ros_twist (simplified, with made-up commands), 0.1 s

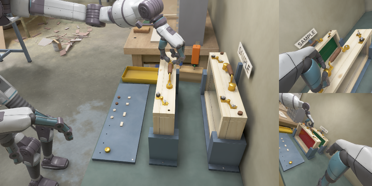R 620 -515 347, 25 15 -96, 84 46 29, 119, tips 21 -14 152, 30 130 154, 6 130 155. L 933 41 271, -1 0 -100, -91 41 1, 3, tips 24 -41 134, 27 -75 136, 8 -54 93. Base. Camera 952 -829 783, -16 77 -62, 99 15 -6

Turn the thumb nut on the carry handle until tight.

right_twist: {linear: {x: 0.000, y: 0.000, z: 0.000}, angular: {x: 0.00, y: 0.00, z: 0.00}}
right_gripper: {position: 0.119}
right_thumb: {thumb_x: 0.000, thumb_y: 0.000, thumb_z: 0.000}
right_index: {index_x: 0.000, index_y: 0.000, index_z: 0.000}
right_middle: {middle_x: 0.000, middle_y: 0.000, middle_z: 0.000}
left_twist: {linear: {x: -0.004, y: 0.002, z: 0.000}, angular: {x: -0.01, y: -0.02, z: 1.72}}
left_gripper: {position: 0.002}
left_thumb: {thumb_x: 0.000, thumb_y: 0.000, thumb_z: 0.000}
left_index: {index_x: 0.000, index_y: 0.000, index_z: 0.000}
left_middle: {middle_x: 0.000, middle_y: 0.000, middle_z: 0.000}
cmd_vel: {linear: {x: 0.000, y: 0.000}, angular: {z: 0.00}}
